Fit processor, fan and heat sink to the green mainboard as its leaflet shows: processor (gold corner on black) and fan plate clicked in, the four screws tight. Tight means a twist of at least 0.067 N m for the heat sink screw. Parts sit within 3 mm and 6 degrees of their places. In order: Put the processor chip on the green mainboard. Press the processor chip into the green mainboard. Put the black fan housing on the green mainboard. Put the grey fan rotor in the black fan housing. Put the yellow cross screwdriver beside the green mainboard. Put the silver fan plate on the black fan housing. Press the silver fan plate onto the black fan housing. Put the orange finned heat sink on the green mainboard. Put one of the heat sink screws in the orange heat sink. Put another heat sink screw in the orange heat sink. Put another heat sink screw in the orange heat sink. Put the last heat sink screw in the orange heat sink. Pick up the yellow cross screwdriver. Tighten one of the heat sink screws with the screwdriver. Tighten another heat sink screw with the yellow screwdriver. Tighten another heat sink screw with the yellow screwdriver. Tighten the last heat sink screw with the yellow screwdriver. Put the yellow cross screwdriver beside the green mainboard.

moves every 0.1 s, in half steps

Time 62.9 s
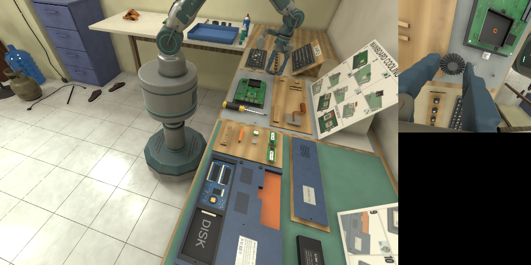C546 R595627485483598496407485533050e529511495

R409498445511500497500
R411498446511500497500
R414498448511500497500
R423500453510500499500
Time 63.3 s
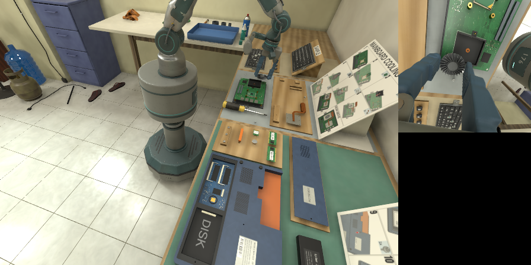C546 R578627474486599504406485531050e517503489

R437502462507500500500
R457508474504500500500
R476514485
hold
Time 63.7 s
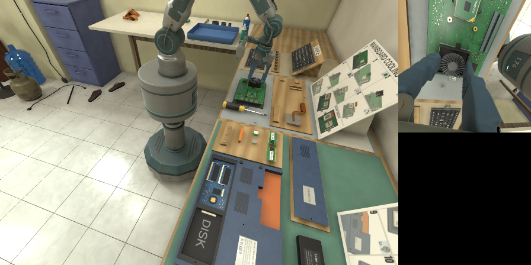C546 R570629470486599508406484531050e512501485

R496504500
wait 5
R499498502
hold
hold
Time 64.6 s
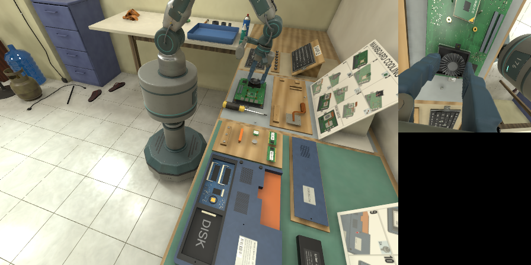C546 R570629470486599507406484531050e513501485

R499498502
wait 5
R500502500498498496500
R500508500495498497500
R499510502
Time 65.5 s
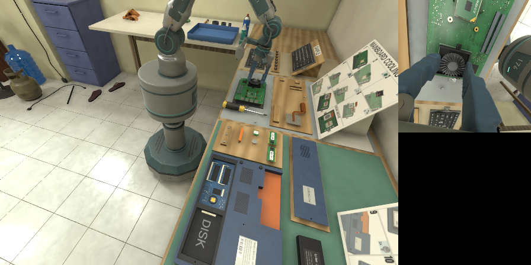C546 R571630470487599506406486530050e513501485

R499510502498500499500
hold
hold
hold
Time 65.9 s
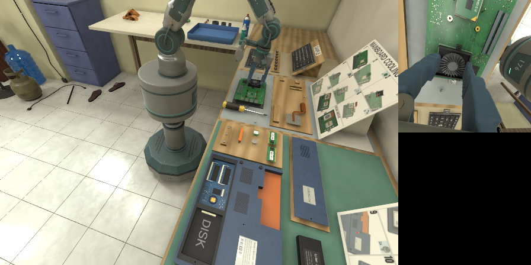C546 R571632470487599505406486531050e514502485

R500498500500500500510
R500498500500500500505
hold
R497498501
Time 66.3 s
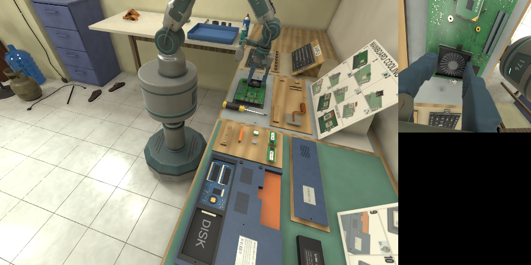C546 R571632470487599505406486531055e514502485

hold
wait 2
R497490501
R495480501
R495472501
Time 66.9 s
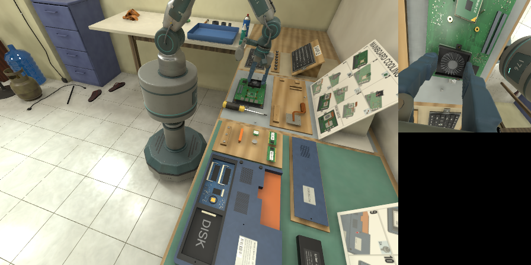C546 R571631470487599505406486531055e513501486

R496472502
R499482502
hold
hold
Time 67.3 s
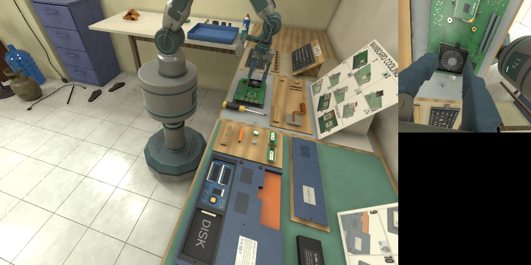C546 R570627470487599505406486531055e510500486

R497498501
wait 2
R499482502499520497500
R499468502500542496500
R492466498504570498500
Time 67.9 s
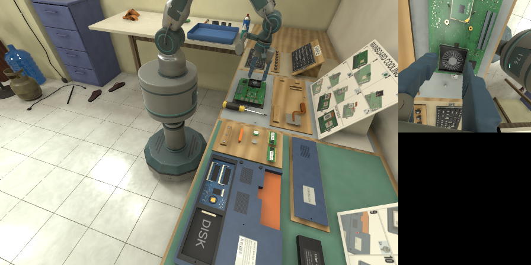C546 R570624470489599506410488543055e508499487

R485476493510592503505
R480486490514604508500
R476490490514606511500
R472494488514606515500
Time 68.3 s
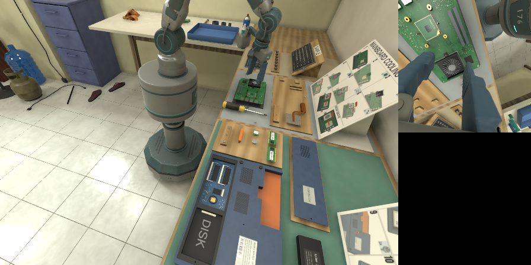C546 R567621468494598520457480588060e503497484

R472494488516606519500
R475496487518604520500
R474496489519604523500
R474496489519604526500
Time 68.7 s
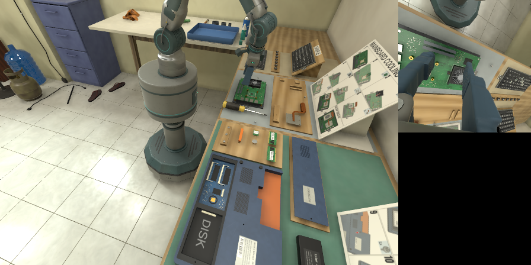C546 R562620466500594534530468590060e500497479

R474496489523602528500
R477498488525602532500
R477498488527602533500
R477496488529600534500
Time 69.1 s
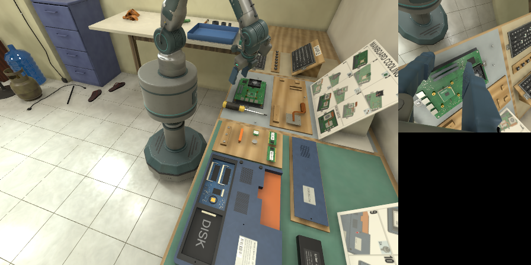C546 R558620463509588547586470540060e498497474

R474494489530600535500
R474496489534598537500
R478496487537598539500
R478496487541596541500
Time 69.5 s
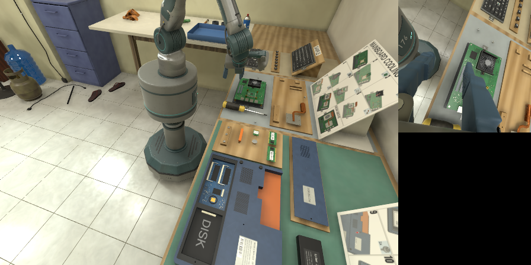C546 R553620460524580555595493470060e494497470

R478496487543594540500
R477496488545592541500
R477498488550592542500
R478498487554590542500
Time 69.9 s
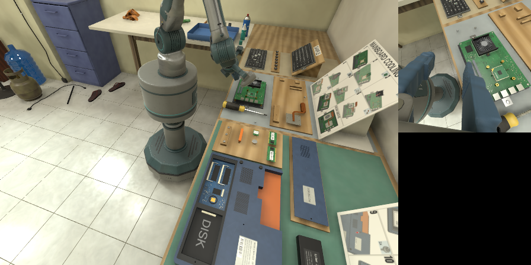C546 R549619457540570559554534423060e490498465

R478500487557588541500
R479502485561586542500
R478504487564586541500
R479508488568582541500
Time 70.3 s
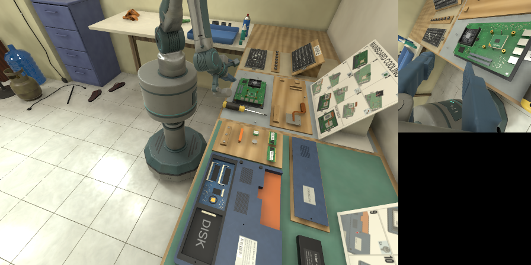C546 R545620454557559557491574433060e486499459

R481512489572580539500
R489518491575574538500
R491522495579570539500
R497524498582566538500
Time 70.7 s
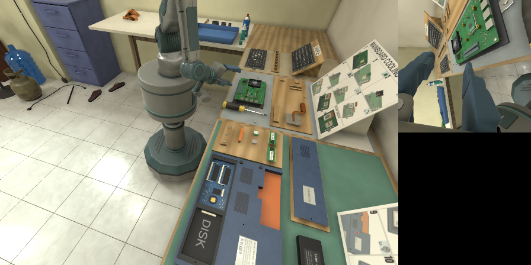C546 R542624452571548551447585494060e484504449

R500526500583564536500
R502526501584560535500
R502530501583556534500
R500532500571546529500
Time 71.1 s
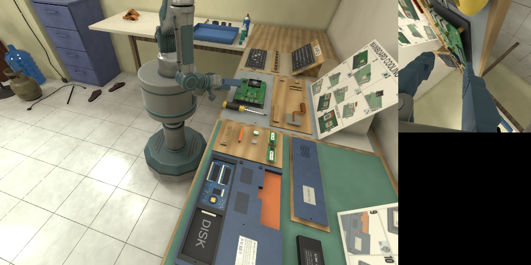C546 R543629451581539544441553562060e485511438

R499532502557534523500
R499520502532518512500
R499508502
hold
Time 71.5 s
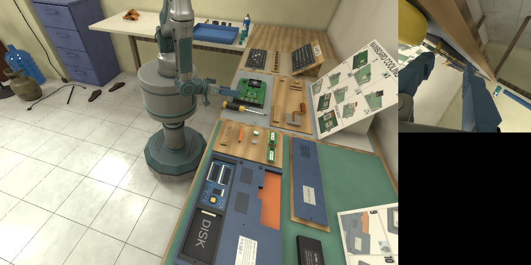C546 R543634451584536541449527581060e486517432

hold
hold
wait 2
B496500500
B484500500
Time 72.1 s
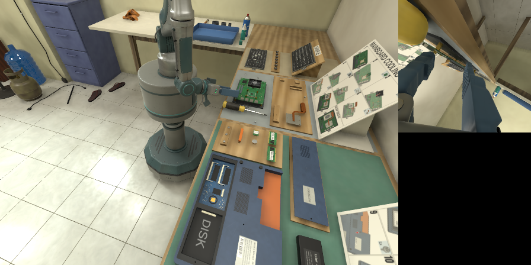C546 R543634451584536541448528581060e486517432

B468500500
B453500500
B445500500
B443500501
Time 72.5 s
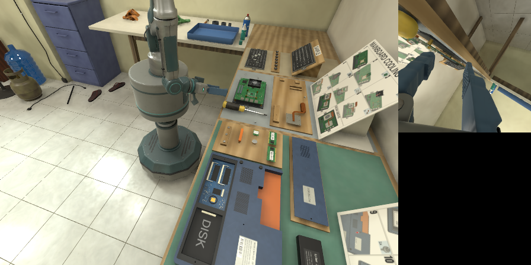C546 R526634454584536541448528581060e469517435

B449500501
B462500500
B479500500
hold
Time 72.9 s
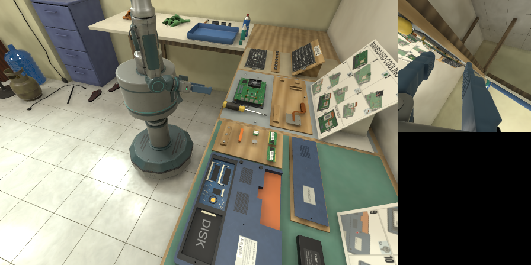C546 R510634456584536541448528581060e454517437

hold
hold
hold
hold
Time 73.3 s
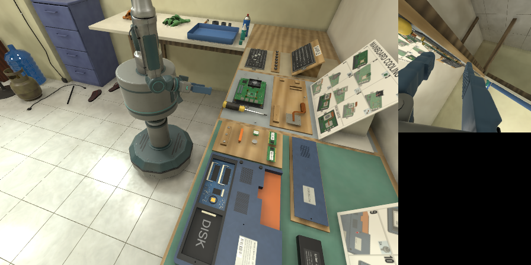C546 R511634456584536541448528581060e454517437

R527494514501504498500
R557492525502510497500
R579490536500512496500
R581488535500514496500
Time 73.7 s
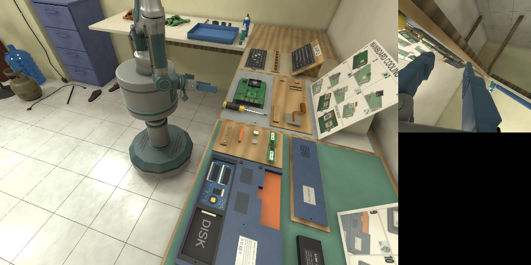C546 R520633460586535537453528584060e462517440

R583486536501514494500
R586488536501514494500
R585488537501514494500
R585488537500514496500
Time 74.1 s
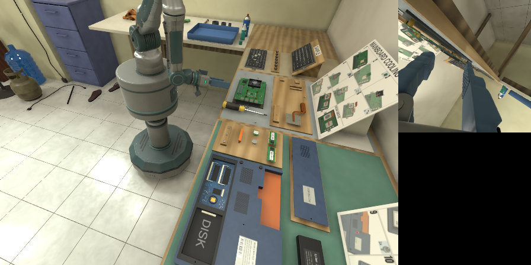C546 R538632466590531530461528588060e477517449

R583486536500514496500
R583486536501514494500
R580488534501514494500
R572490532500512496500
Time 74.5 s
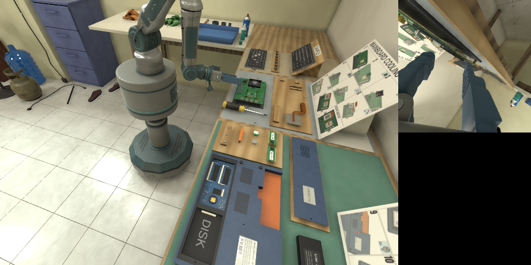C546 R554630473593528522470528591060e490517462

R555490524500510496500
R538492518
R520494510
R507496504500502500500
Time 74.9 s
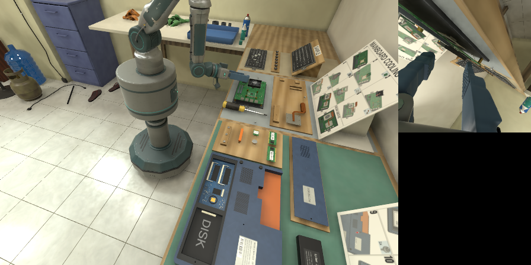C546 R563629477595527517475529592060e495517469

hold
hold
hold
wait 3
R499476502485490493500
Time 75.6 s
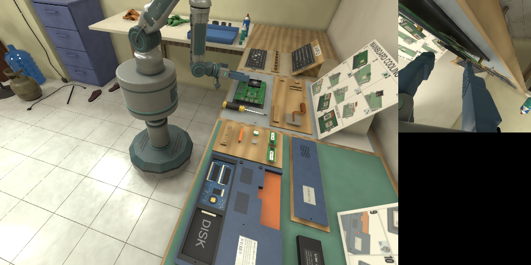C546 R563629477595527517475529593060e495517469

R498454503468480488500
R498442503449468481500
R497446505436460478488
R495450497426456476500
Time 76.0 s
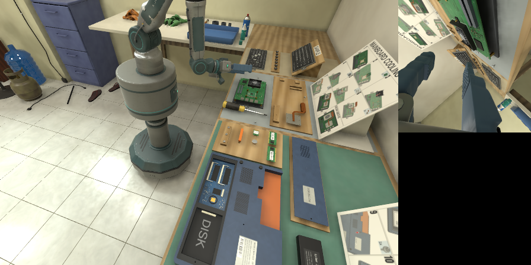C546 R563619477593523528464558573060e488512469

R491454488422456474500
R486464477421456473500
R485474467421456473500
R484484460419456472500
